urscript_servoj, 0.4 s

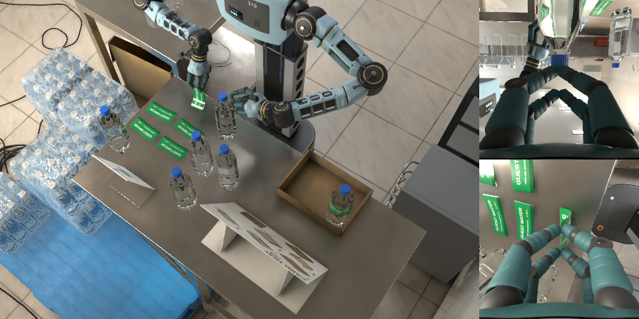R joints 36 49 -78 140 26 -92 -104, 309 -114 113, 31 4 -95, -94 -13 -31, 0, tips 19 -5 133, 19 10 133, -19 10 133, -19 -6 133. L joints 24 80 -40 123 -39 51 9, 364 127 292, -2 -93 -37, 100 -1 -1, 0, tips 19 5 131, 19 -8 131, -19 -6 131, -19 7 131. Torso joints 844. Base. Camera 1164 836 1840, -35 -31 -88, -59 80 -5
servoj([0.6232, 0.8550, -1.3674, 2.4443, 0.4609, -1.5981, -1.8130]) # right
rq_move(255) # right
set_thumb([0.019, -0.005, 0.133]) # right
set_index([0.019, 0.010, 0.133]) # right
set_middle([-0.019, 0.010, 0.133]) # right
set_ring([-0.019, -0.006, 0.133]) # right
servoj([0.4272, 1.3916, -0.6939, 2.1519, -0.6762, 0.8970, 0.1592]) # left
rq_move(255) # left
set_thumb([0.019, 0.005, 0.131]) # left
set_index([0.019, -0.008, 0.131]) # left
set_middle([-0.019, -0.006, 0.131]) # left
set_ring([-0.019, 0.007, 0.131]) # left
set_torso([0.844])
set_base([0.000, 0.000, 0.0000])

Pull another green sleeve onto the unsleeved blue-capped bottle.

servoj([0.7626, 0.7277, -1.1758, 2.2307, 0.9833, -1.7550, -1.9449]) # right
set_thumb([0.019, 0.001, 0.130]) # right
set_index([0.019, 0.000, 0.129]) # right
set_middle([-0.019, 0.000, 0.129]) # right
set_ring([-0.019, 0.003, 0.130]) # right
servoj([0.4238, 1.3911, -0.6949, 2.1508, -0.6716, 0.8958, 0.1528]) # left
set_thumb([0.019, 0.001, 0.130]) # left
set_index([0.019, -0.002, 0.129]) # left
set_middle([-0.019, -0.002, 0.129]) # left
set_ring([-0.019, 0.002, 0.129]) # left
set_base([0.000, 0.000, 0.0003])
